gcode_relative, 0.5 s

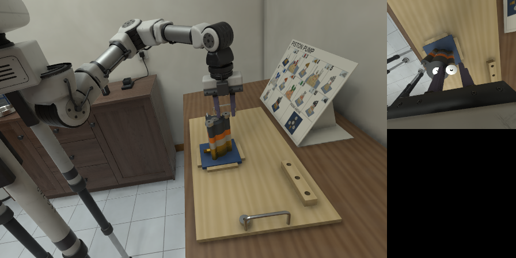R 672 -132 178, 0 0 -100, 86 -50 0, 34. Base. Camera 377 -665 504, 27 81 -52, 90 -41 -17

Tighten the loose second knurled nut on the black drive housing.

G91 G1 X0.5 Y-0.1 Z0.0 A0.0 B-0.1 C25.2 S0.2
